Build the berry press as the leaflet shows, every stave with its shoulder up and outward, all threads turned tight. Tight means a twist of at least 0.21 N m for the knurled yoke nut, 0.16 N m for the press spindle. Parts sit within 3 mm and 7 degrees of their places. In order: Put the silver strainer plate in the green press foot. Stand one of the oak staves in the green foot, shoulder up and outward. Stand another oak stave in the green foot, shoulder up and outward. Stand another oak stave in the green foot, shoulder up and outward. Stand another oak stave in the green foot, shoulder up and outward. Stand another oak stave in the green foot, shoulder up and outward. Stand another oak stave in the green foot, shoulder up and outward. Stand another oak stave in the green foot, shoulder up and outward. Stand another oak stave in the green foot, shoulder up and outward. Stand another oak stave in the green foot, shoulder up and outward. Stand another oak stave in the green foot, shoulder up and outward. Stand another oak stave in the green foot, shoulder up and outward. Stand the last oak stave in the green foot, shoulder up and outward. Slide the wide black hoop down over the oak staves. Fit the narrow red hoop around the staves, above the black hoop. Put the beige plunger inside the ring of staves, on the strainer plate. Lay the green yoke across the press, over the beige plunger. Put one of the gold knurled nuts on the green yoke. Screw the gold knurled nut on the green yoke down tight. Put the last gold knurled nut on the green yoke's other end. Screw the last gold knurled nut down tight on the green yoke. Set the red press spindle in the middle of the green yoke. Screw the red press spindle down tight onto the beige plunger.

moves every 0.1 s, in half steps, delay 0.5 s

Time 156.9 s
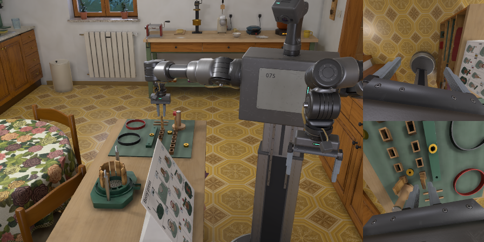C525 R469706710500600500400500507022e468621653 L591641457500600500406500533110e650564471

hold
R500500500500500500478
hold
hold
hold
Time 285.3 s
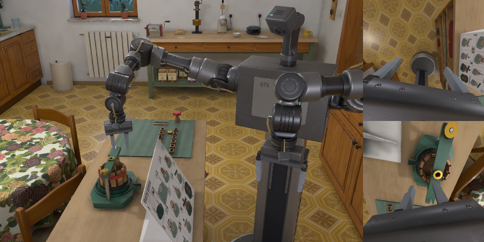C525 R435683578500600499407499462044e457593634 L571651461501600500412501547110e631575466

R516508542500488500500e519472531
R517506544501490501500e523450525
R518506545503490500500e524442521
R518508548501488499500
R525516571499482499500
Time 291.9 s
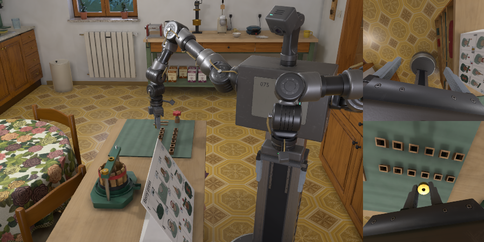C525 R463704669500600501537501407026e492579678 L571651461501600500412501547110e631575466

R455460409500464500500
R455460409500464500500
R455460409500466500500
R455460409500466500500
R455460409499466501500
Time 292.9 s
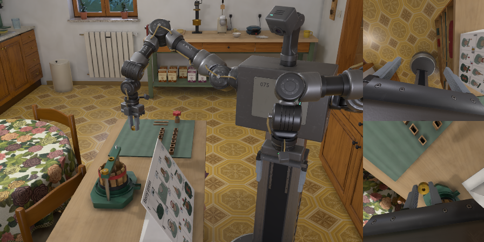C525 R439682620500600500586500448026e474577657 L571651461501600500412501547110e631575466

R470496436499476501500
R481516461499486501500
R491522481499492501500
R498518494
R500512500
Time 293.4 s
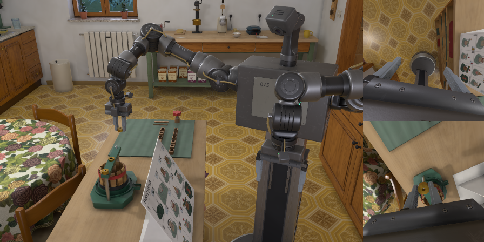C525 R429673600500600501597500474026e466579644 L571651461501600500412501547110e631575466

hold
hold
hold
hold
R500500500
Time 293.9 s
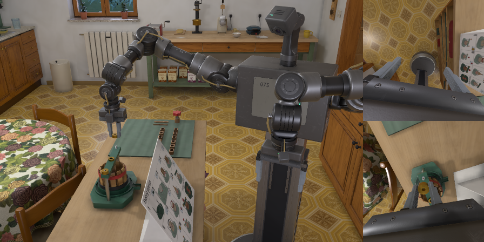C525 R425677592500600500599500484026e461581635 L571651461501600500412501547110e631575466

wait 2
R500508500
R501518501
R501534501
R500544503
R500540503
R500530500
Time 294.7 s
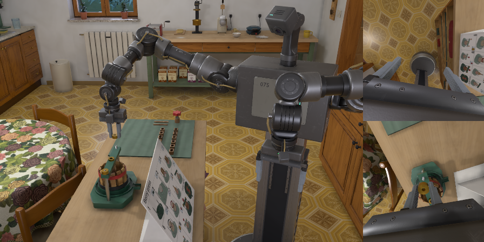C525 R425678592500600500599500484026e461581635 L571651461501600500412501547110e631575466

R501520499
R501514499
R500512500
R500512500
hold
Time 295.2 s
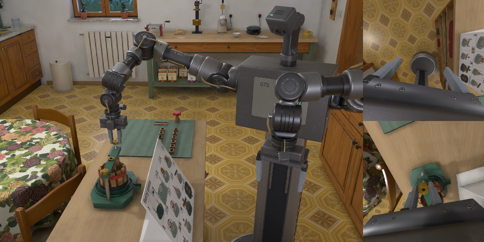C525 R425686592500600500599500484026e459586634 L571651461501600500412501547110e631575466

hold
hold
R500504500500546500500
R500504500500592500500
R500504500500610500500
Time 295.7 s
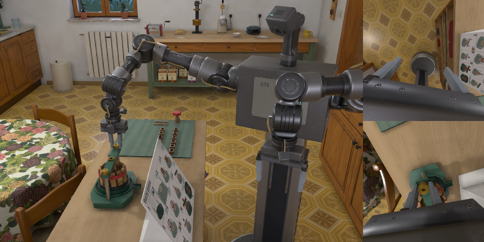C525 R425690592500600500599500484026e458589634 L571651461501600500412501547110e631575466

R500504500500612500500
R500504500500612500500
R500504500500614500500
R500504500500612500500
R500504500500612500500e499516508
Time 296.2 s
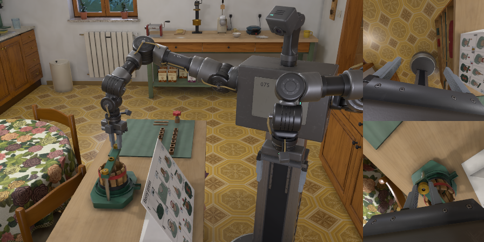C525 R425691592500600500577500437026e458592636 L571651461501600500412501547110e631575466

R499504501500614500500e499510501
R499504501500614500500
R499504501500612500500e501500504
R500504503500612500500
R500504503500614500500e500500500
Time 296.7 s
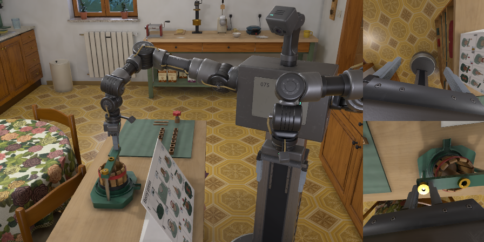C525 R425691592500600500487500401026e457598638 L571651461501600500412501547110e631575466

R500504503500614500500e500500500
R500504503500612500500
R500504503500612500500e500500500
R501504504500612500500
R503504503500612500500e501502504
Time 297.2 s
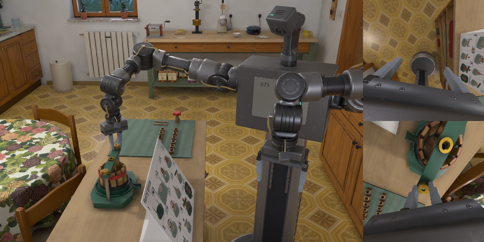C525 R425691592500600500408500461026e457598638 L571651461501600500412501547110e631575466

R503504503500612500500e500500500
R503504503500614500500
R503504503499614499500e499506499
R503504503499606499500
R503504503500568500500
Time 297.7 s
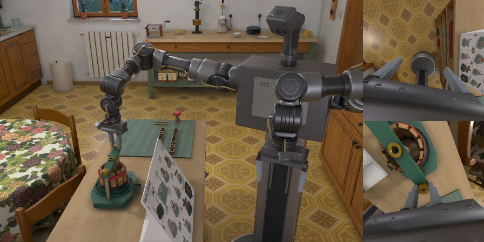C525 R425691592500600500418500558026e457598639 L571651461501600500412501547110e631575466

hold
hold
hold
R504504502499500499510
R504504502499500499507
